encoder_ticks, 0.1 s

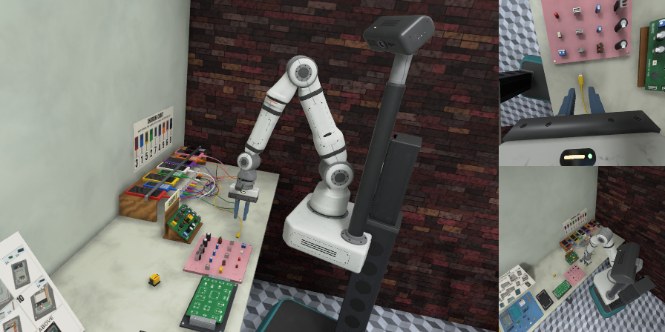R joints -29 24 140 32 16 -108, 344 196 887, -4 15 -99, 96 29 0, 24. Torso joints 532. Base. Camera -156 1207 1549, 40 -84 -37, -87 -47 12
1716,2319,3641,2409,2234,817,24,532,0,0,2048

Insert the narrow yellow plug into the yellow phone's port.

1711,2356,3642,2497,2207,725,24,532,0,0,2048
